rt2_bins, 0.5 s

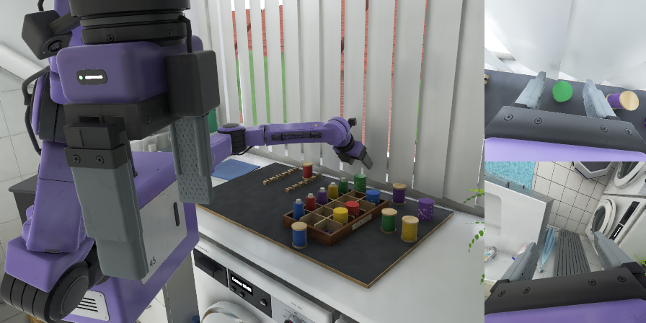R 403 -409 494, 0 0 -100, 0 100 0, 94. L 496 747 123, 36 59 -72, 85 -52 0, 64. Base. Camera 546 -631 622, -32 89 -33, 95 31 -7

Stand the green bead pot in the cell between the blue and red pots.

0 128 128 128 128 128 128 0 129 127 94 128 128 128 80 128 128 128
